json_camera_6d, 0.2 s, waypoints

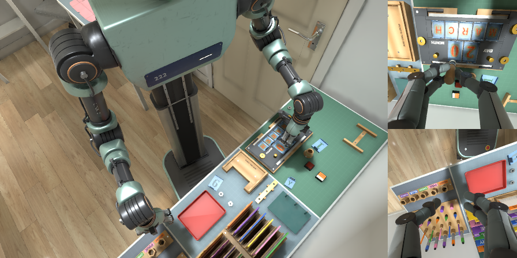R -121 323 834, 10 49 87, 89 -44 14, 43, tips 0 -31 146, 12 30 147, -12 30 147. L 396 46 1023, 6 55 83, 75 -58 33, 5, tips 0 11 144, 12 -12 146, -12 -9 146. Base. Camera 1069, -10 -49 -87
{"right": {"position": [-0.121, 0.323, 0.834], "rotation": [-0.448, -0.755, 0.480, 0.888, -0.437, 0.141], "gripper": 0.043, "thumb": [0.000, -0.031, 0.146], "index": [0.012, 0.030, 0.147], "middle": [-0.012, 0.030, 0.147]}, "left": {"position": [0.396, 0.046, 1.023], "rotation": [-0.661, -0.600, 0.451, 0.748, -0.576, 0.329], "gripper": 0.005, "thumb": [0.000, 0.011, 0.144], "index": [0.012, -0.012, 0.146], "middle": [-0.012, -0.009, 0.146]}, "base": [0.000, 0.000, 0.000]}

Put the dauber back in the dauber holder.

{"right": {"position": [-0.119, 0.324, 0.833], "rotation": [-0.448, -0.755, 0.479, 0.888, -0.437, 0.142], "gripper": 0.043, "thumb": [0.000, -0.030, 0.145], "index": [0.012, 0.030, 0.147], "middle": [-0.012, 0.030, 0.147]}, "left": {"position": [0.447, 0.050, 1.019], "rotation": [-0.663, -0.598, 0.450, 0.746, -0.577, 0.331], "gripper": 0.000, "thumb": [0.000, -0.003, 0.138], "index": [0.012, 0.002, 0.140], "middle": [-0.012, 0.000, 0.142]}, "base": [0.000, 0.000, 0.000]}
